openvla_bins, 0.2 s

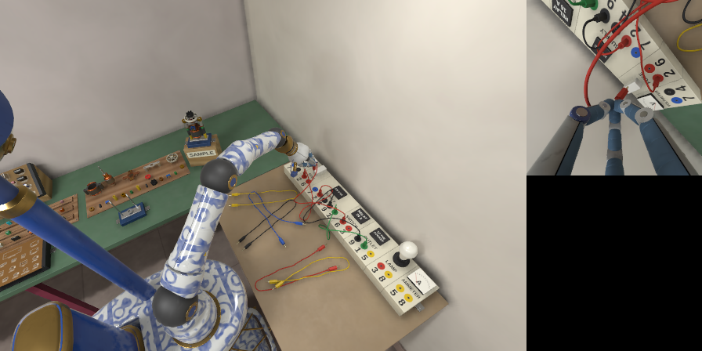R 206 -52 1115, 65 32 69, -56 -41 72, 0, tips 0 -7 148, 4 3 148, -7 5 149. Base. Camera 1052, -10 -64 -76

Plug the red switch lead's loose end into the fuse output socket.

138 142 154 129 129 127 0 128 128 128 128 128 128 128 128 128 128 128 128
